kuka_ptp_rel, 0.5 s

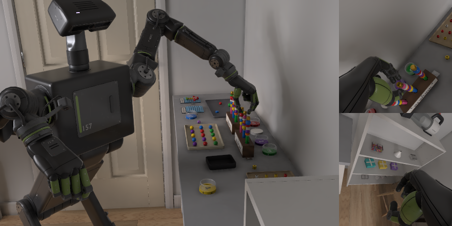R joints 80 80 -55 132 81 -82 43, 389 -285 239, 0 1 -100, 99 16 1, 13, tips 17 27 106, 18 67 107, 7 44 74, -10 40 66, -21 39 60. L joints 42 136 -69 120 95 -26 24, 247 577 165, -1 1 -100, -89 -45 0, 19, tips 15 -30 124, 24 -64 125, 6 -64 125, -10 -40 66, -22 -39 59. Torso joints 373. Base. Camera 1013 -620 660, -66 67 -34, 72 69 -4

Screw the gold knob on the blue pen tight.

R: PTP_REL {A1 -0.02, A2 -0.03, A3 -0.01, A4 -0.09, A5 -0.01, A6 0.01, A7 -0.05}
R: GRIP(13.1)
L: PTP_REL {A1 1.00, A2 -7.58, A3 9.42, A4 6.76, A5 -27.59, A6 -34.21, A7 62.12}
L: GRIP(19.0)
